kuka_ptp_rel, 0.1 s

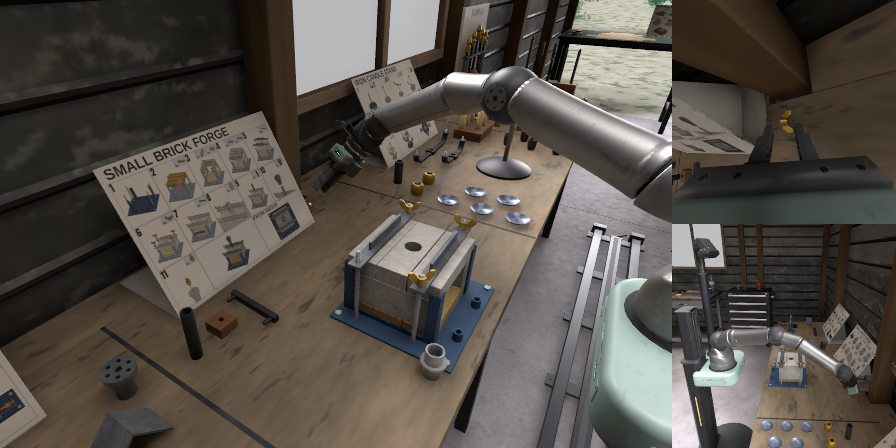R joints 24 70 4 48 44 49 -39, 809 -175 61, 52 41 -75, -3 -86 -50, 30. Torso joints 518. Base. Camera 243 661 556, 45 -73 -52, -85 -53 0

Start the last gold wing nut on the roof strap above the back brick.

PTP_REL {A1 -0.51, A2 1.50, A3 -0.12, A4 -2.05, A5 -0.26, A6 0.33, A7 0.60}
